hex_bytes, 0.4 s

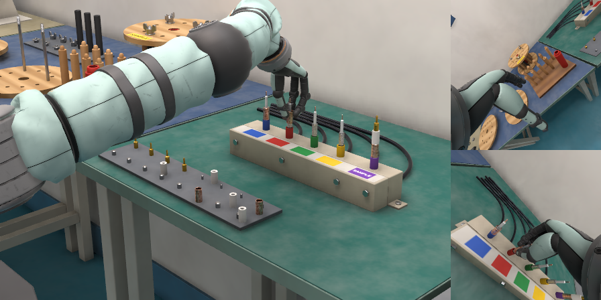R 104 443 1260, 0 100 0, 75 0 66, 4, tips 13 31 104, 20 46 105, 5 48 105. L -519 254 1428, 0 100 0, -75 0 -66, 81, tips 13 10 103, 18 -89 104, 3 -90 105. Base. Camera 544, -1 38 93, 100 2 0

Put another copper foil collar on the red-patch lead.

8017FE865800800800FFF800800800800800800800800800800800800800800800000800800800800800800800800800800800800
